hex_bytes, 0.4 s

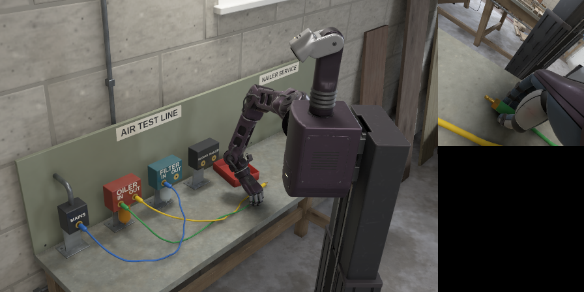R 181 1082 1528, 12 99 10, 66 -1 -75, 14, tips 13 24 105, 18 50 106, 4 50 105, -10 46 102, -24 45 92. Base. Camera 1096, 2 48 88, 100 -3 0

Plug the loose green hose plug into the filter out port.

80C7FE807800800800FFF81A8F97AE7F67767D08007F27E78008008007FF817802800800800
